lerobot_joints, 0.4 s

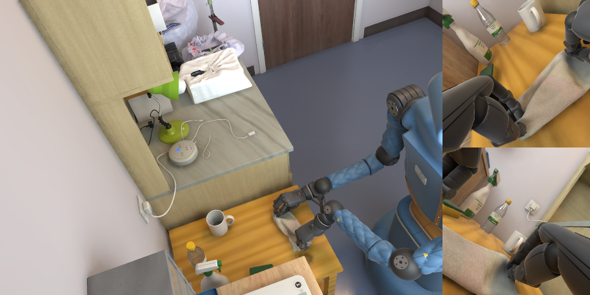R joints 12 6 -1 91 -14 -3 19, 641 -264 529, 71 0 -71, 71 0 71, 0, tips 16 40 124, 24 48 124, 6 50 126, -13 48 121. L joints 72 -6 -90 69 16 -77 87, 589 -108 529, 1 0 -100, -100 -3 -1, 5, tips 17 -34 123, 24 -57 125, 6 -55 125, -13 -55 121. Torso joints 132. Camera 857 520 1914, -5 -67 -74, -94 28 -19
{"right_j1.pos": 12.4, "right_j2.pos": 5.5, "right_j3.pos": -0.9, "right_j4.pos": 90.8, "right_j5.pos": -14.0, "right_j6.pos": -3.3, "right_j7.pos": 19.4, "right_grip.pos": 0, "right_thumb_x.pos": 16.1, "right_thumb_y.pos": 40.2, "right_thumb_z.pos": 124.0, "right_index_x.pos": 23.6, "right_index_y.pos": 48.0, "right_index_z.pos": 124.1, "right_middle_x.pos": 5.6, "right_middle_y.pos": 49.9, "right_middle_z.pos": 125.7, "right_ring_x.pos": -12.6, "right_ring_y.pos": 47.8, "right_ring_z.pos": 121.0, "left_j1.pos": 71.9, "left_j2.pos": -6.1, "left_j3.pos": -89.7, "left_j4.pos": 68.9, "left_j5.pos": 16.5, "left_j6.pos": -76.6, "left_j7.pos": 87.0, "left_grip.pos": 6, "left_thumb_x.pos": 16.8, "left_thumb_y.pos": -34.2, "left_thumb_z.pos": 123.4, "left_index_x.pos": 24.4, "left_index_y.pos": -57.0, "left_index_z.pos": 124.8, "left_middle_x.pos": 5.6, "left_middle_y.pos": -54.9, "left_middle_z.pos": 124.8, "left_ring_x.pos": -13.3, "left_ring_y.pos": -55.1, "left_ring_z.pos": 121.2, "t1.pos": 132.3}

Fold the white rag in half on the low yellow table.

{"right_j1.pos": 12.4, "right_j2.pos": 5.5, "right_j3.pos": -0.9, "right_j4.pos": 90.8, "right_j5.pos": -14.1, "right_j6.pos": -3.3, "right_j7.pos": 19.4, "right_grip.pos": 0, "right_thumb_x.pos": 19.4, "right_thumb_y.pos": 63.8, "right_thumb_z.pos": 114.0, "right_index_x.pos": 22.6, "right_index_y.pos": 36.3, "right_index_z.pos": 118.2, "right_middle_x.pos": 5.6, "right_middle_y.pos": 41.0, "right_middle_z.pos": 121.0, "right_ring_x.pos": -13.1, "right_ring_y.pos": 48.2, "right_ring_z.pos": 121.0, "left_j1.pos": 71.9, "left_j2.pos": -6.1, "left_j3.pos": -89.7, "left_j4.pos": 68.9, "left_j5.pos": 16.5, "left_j6.pos": -76.6, "left_j7.pos": 87.0, "left_grip.pos": 0, "left_thumb_x.pos": 16.8, "left_thumb_y.pos": -41.4, "left_thumb_z.pos": 123.5, "left_index_x.pos": 23.1, "left_index_y.pos": -48.3, "left_index_z.pos": 123.9, "left_middle_x.pos": 5.6, "left_middle_y.pos": -47.4, "left_middle_z.pos": 124.8, "left_ring_x.pos": -13.2, "left_ring_y.pos": -47.6, "left_ring_z.pos": 121.2, "t1.pos": 132.3}
